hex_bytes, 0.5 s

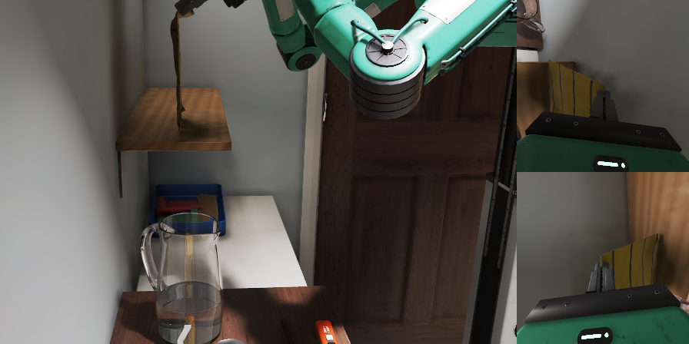R -155 22 1262, -80 60 -8, 60 80 7, 2. L -133 20 1054, -80 60 -9, -60 -80 -6, 2. Base. Camera 618, 1 30 96, 100 -2 0

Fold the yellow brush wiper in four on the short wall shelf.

800800800800800800F7E800800800800800800F7E800800800
